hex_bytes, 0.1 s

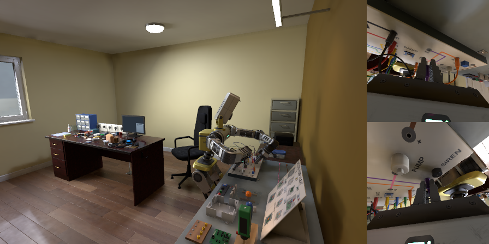R 415 616 1435, -19 80 57, -96 -3 -28, 11. L 582 596 1456, -59 79 14, -23 0 -97, 11. Base. Camera 671, 0 17 99, 100 2 0

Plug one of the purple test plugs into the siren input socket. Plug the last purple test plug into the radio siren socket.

800800800800800800CDA800800800800800800FFF800800800
